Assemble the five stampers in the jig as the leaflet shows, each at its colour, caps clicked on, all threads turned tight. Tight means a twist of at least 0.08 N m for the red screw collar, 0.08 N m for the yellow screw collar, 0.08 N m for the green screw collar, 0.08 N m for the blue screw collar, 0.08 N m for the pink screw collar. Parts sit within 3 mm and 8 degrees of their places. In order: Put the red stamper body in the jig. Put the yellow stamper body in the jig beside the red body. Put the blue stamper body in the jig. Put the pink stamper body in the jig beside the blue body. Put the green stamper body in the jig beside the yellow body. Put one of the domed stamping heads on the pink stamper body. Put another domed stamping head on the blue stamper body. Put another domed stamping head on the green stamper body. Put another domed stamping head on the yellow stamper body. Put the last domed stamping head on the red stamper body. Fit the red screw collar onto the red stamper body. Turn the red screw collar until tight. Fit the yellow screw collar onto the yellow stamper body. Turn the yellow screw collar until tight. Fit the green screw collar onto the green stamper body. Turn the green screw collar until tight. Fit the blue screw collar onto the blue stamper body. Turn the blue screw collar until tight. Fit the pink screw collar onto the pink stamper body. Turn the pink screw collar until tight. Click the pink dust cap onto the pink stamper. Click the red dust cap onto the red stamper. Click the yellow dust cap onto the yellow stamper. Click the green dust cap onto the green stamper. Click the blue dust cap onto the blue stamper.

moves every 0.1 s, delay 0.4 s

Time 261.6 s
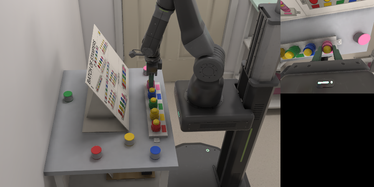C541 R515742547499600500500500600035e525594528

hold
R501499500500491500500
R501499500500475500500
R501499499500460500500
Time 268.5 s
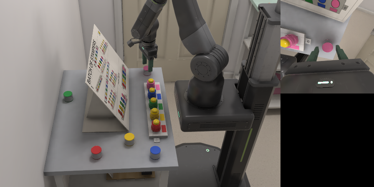C541 R511745579500600500460500592058e526599549

R501501499500500500460
R501500499500500500460
R501499499500500500460
R500499500500500500490
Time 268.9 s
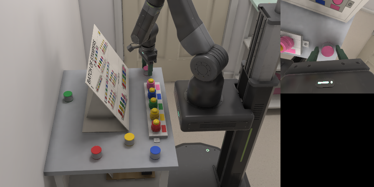C541 R511750579500600500460500592058e520603553

R500499500500500500490
R501493498500500500490
R501482496500499500500
R502472487501494500500
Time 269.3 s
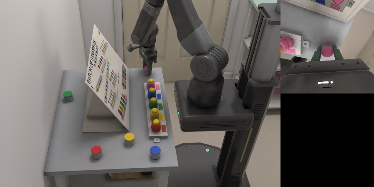C541 R511750579500600500460500592039e520603553

R504467473500488500500
R506467460500482500500
R506469453500478500500
R506476452500478500500
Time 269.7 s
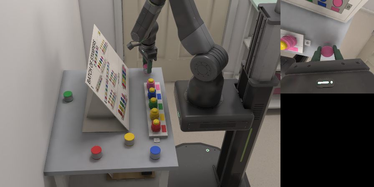C541 R511745578500600500458500591039e523601551

R506484455499479500500
R505494464499483500500
R504504475499488500500
R502508486499494500500
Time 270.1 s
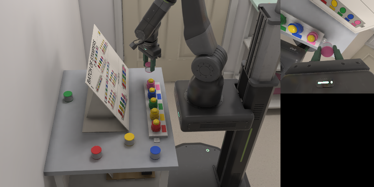C541 R513732561500600501435499576039e536590534

hold
hold
R500500500500500500500
hold
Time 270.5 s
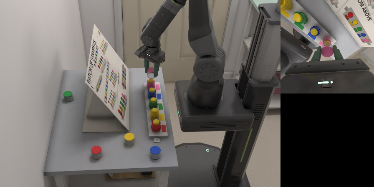C541 R515731547500600500420500560039e544587524

R499503499
R499509500
R499512500500501500500
R500512500500504500500
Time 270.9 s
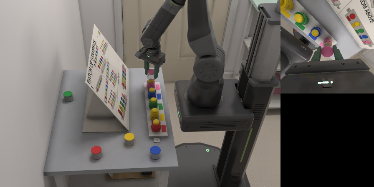C541 R515731547500600500420500560039e542587524

R500508500500511500500
R500505500500519500500
R501503500500526500500
R501502500500530500500
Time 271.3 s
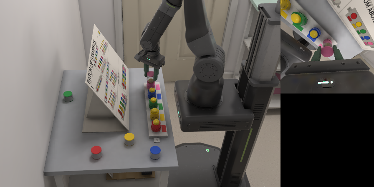C541 R515735547500600500420500561039e537589525

R500502500500532500500
R500502500501531500500
R501502499501528500500
R501502499500523500500
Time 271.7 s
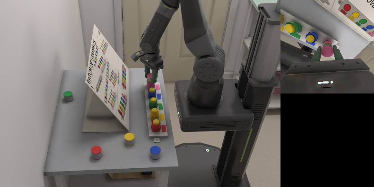C541 R515738547500600500443500582039e533590526

R501503500500516500500
R500506500500510500500
R500508499500506500500
R500510500
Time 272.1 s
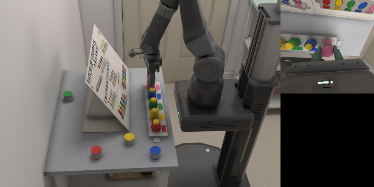C541 R515739547500600500482500598039e531591526

R501510500
R501508500
R501509499
hold
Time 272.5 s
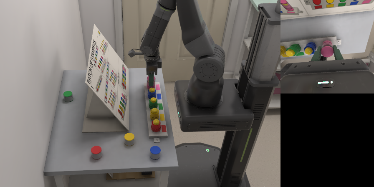C541 R515741547500600500496500600039e528593527

R501506499
R501501499
R501497499
R501495499
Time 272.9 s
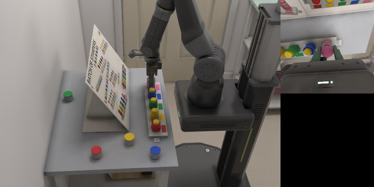C541 R515742547500600500496500600039e525594528

R501494499
hold
hold
hold
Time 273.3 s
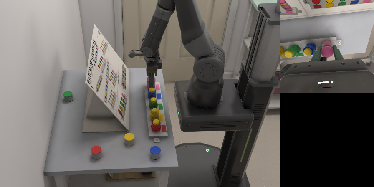C541 R515742547500600500496500600039e526594527

R500502499
R501505499499500500512
R501505499
hold
hold
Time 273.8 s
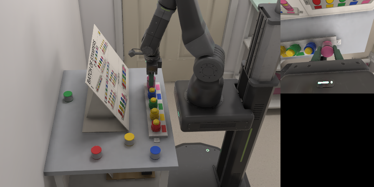C541 R515741547500600500496500600039e528593527

R500498500
R499487499
R498477495500498500507
R495474483501493500500
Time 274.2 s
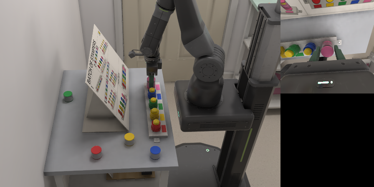C541 R515742547500600500496500600051e526594528

R491478469500487500500
R486485454500481500500
R482490445500477500500
R481494440499476500500
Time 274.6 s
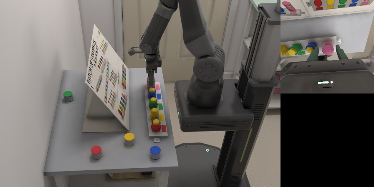C541 R514737546500600500495500600058e533590526

R481495439499476501500
R481496438499477501500
R482495438499478500500
R482495438499480499500
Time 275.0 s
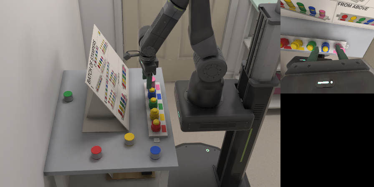C541 R509730529500600501470499595058e543587515

R482496439499482500500
R481497439499484500500
R479498440499486500500
R473501443500488499500
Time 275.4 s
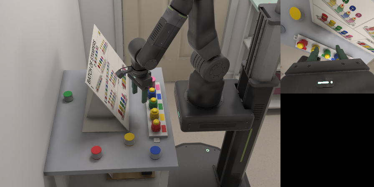C541 R501728503499600501440499580058e544587504

R466505448500489499500
R458511455499490500500
R453516463499491500500
R453520471499492500500
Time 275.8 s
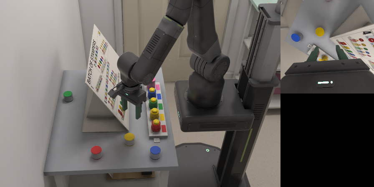C541 R493726477499600500423499563058e541590493

R457522478499494501500
R469521486499496501500
R481519493
R492511498
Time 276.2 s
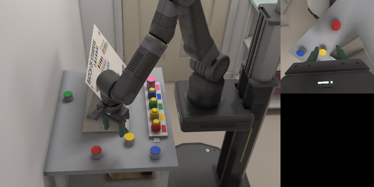C541 R477730457500600501414500551058e528599480

hold
hold
R501499501500499500500
hold
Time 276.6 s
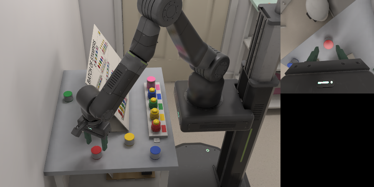C541 R463740449500600500411500545058e517609472

R501506500
R501516500
R501521501
R500519501
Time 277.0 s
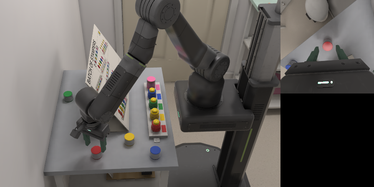C541 R462740449500600500410500545058e516610472

R500513501
R501507501
R501502501500500501460
R501500501500500501460
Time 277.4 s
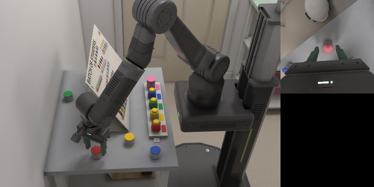C541 R462746449501600500410500544058e513613470

R501500501500500500460
R501499501
R501499501499500500460
R501499501499500500490
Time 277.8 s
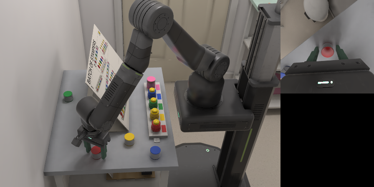C541 R462750449500600500410500544058e511616468

R502493502500500500490
R505482503500498500490
R515473508500493500500
R529471516500486500500
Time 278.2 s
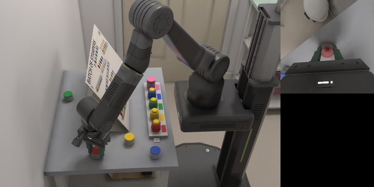C541 R462751449500600500410500544039e511616468

R541473523500479500500
R549477527500475500500
R552481528500473500500
R553484529500472500500
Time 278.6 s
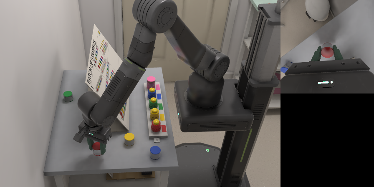C541 R464744451500600500408500540039e515611471

R554485530501472499500
R555486530501472499500
R553489529500473499500
R549494527500475499500
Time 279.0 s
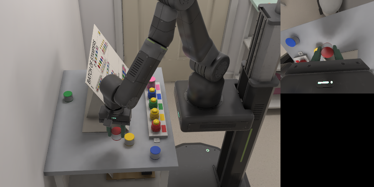C541 R484734461499600500400499506039e530598481

R540501522500479500500
R527508515500486500500
R515510508500492499500
hold
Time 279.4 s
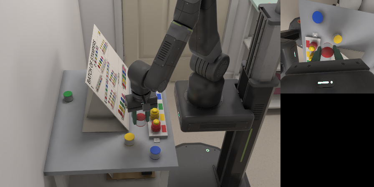C541 R507729474500600500406500465039e547589492

R501501501
hold
hold
hold
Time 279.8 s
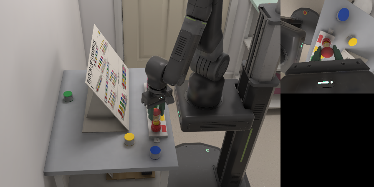C541 R519731481500600500417500445039e552587494

hold
R500500501
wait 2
R500500501
hold
R500501501
R501507500
R501513499
R501513499500503500500
R500510500500507500500
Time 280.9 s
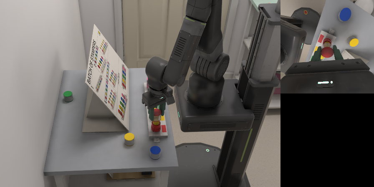C541 R519731481500600500417500445039e552587494

R500507501500515500500
R500504501500523500500
R500502500500529501500
R500502500500531501500
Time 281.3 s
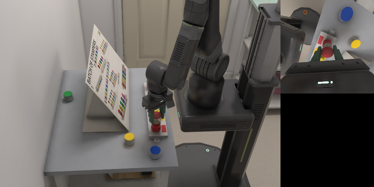C541 R520736481500600500416500446039e548589489

R500502500500531500500
R500501501500530500500
R500501501500525500500
R500503500500520500500
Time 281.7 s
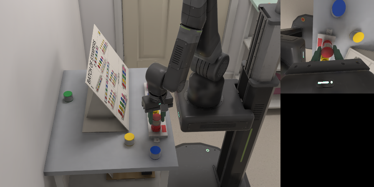C541 R519738481500600500403500474039e545591486

R499505500500514500500
R500507501500508500500
R500509501
R500510500
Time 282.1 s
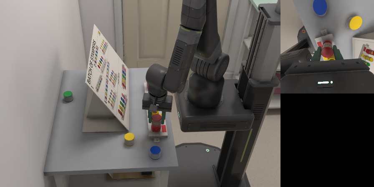C541 R519739481500600500401500517039e545591485

R501510501500500500500
R501510501
hold
R500509501
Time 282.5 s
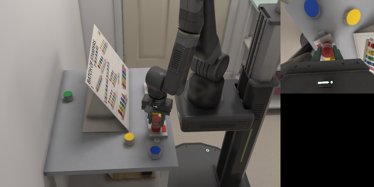C541 R519742481500600500405500531039e542593482

R500505501
R501500501
R501497501
R501495500
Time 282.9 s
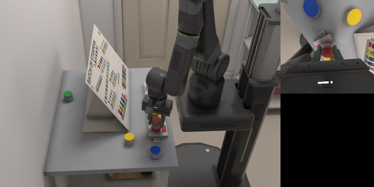C541 R519742481499600500405499531039e541594480

R500495500
hold
hold
hold
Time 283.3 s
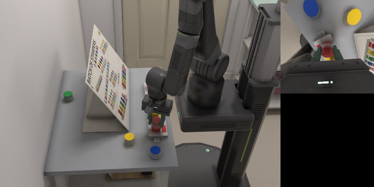C541 R519742481500600500405499531039e541594481

R501502501
R501505501500500500512
hold
hold
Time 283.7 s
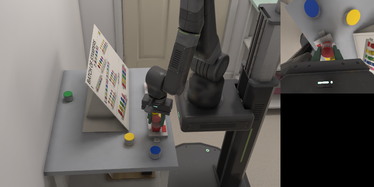C541 R519741481500600500405500531039e542593483

hold
R500498500
R499489500
R498480499499499500507
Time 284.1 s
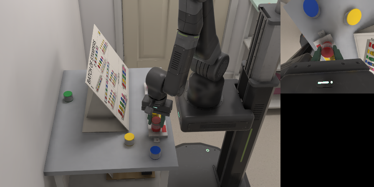C541 R519742481500600501405500531039e541594481

R491478495499496500500
R480482490500492500500
R466491483501487500500
R457499478500483500500
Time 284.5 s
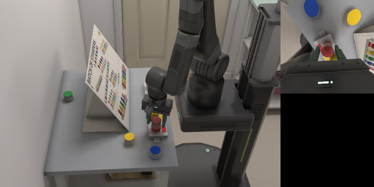C541 R519740480500600500405500531051e543592483

R455507477500482500500
R460513479500484500500
R472517485500488500500
R484516492500493500500
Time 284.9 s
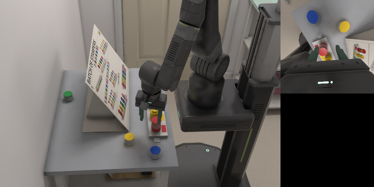C541 R511733476500600500402500519058e546590489

R494510498
R499503500
hold
hold
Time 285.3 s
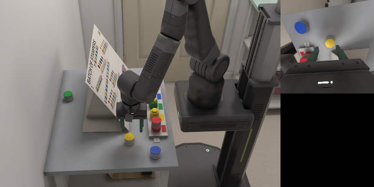C541 R494738467501600500400501496058e533596481

hold
hold
R501499501
hold
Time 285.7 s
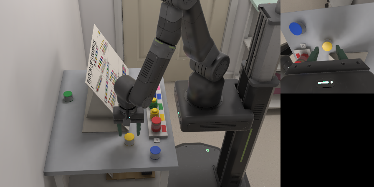C541 R493741466500600500400500494058e530599479

R501499501
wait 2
R500510501
R500521501
R500522500
R500517500
R501510500
R501505501500500501460
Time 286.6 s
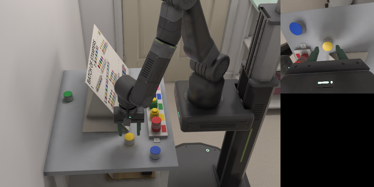C541 R493742466500600500400500494058e529599478

R501501501500500501460
R501500501500500500460
hold
R500500501500500500460
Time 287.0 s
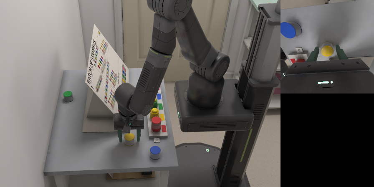C541 R493750466500600500400500494058e524604473

R500500501499500500490
R501497501499499500490
R502486503500499500490
R506474508
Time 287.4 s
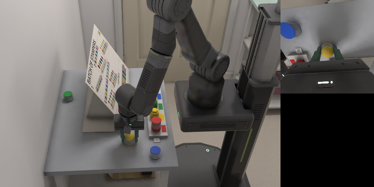C541 R493750466500600500400500494039e524605473

R517466521500497500500
R528465533500495500500
R535468542500493500500
R537473546500493500500
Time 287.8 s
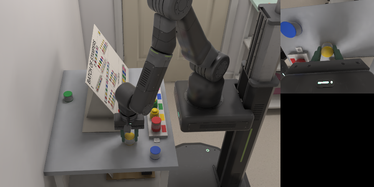C541 R493748466500600500400500493039e525603474

R537481545500493500500
R534489541501493500500
R524501530501495499500
R515509518
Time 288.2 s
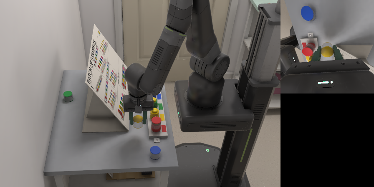C541 R503734479500600500401500487039e540591490

R506508508501499499500
R502503503
hold
R500500500
